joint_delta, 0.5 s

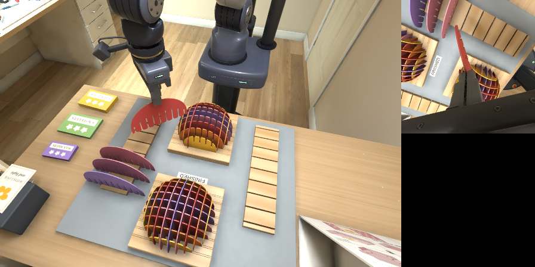R joints 13 32 75 0 73 34, 532 -110 1071, 1 0 -100, -74 -68 -1, 1. Torso joints 542. Base. Camera 879 85 1441, -59 -14 -80, -25 97 2

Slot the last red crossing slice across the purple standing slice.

R383393625500485278499 B500500500
